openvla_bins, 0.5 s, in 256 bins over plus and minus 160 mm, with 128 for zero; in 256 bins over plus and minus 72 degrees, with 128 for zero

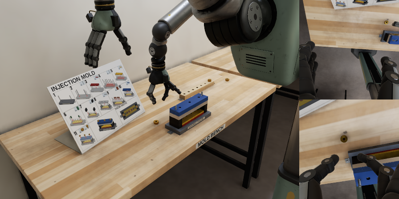R 45 -2 1172, 4 89 45, 81 -30 51, 36, tips 0 -30 145, 23 103 128, 0 24 146, -23 102 130. L -129 -143 838, 4 89 45, 72 -33 60, 126, tips 0 76 145, 23 -74 147, 0 -74 147, -23 -74 147. Base. Camera 655, -4 -89 -45

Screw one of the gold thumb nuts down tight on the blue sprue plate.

119 187 157 127 115 121 72 128 128 128 128 128 128 128 128 128 128 128 128 128 128 128 128 128 128 255 128 128 128 128 128 128 128 128 128 128 128 128 128 128 128
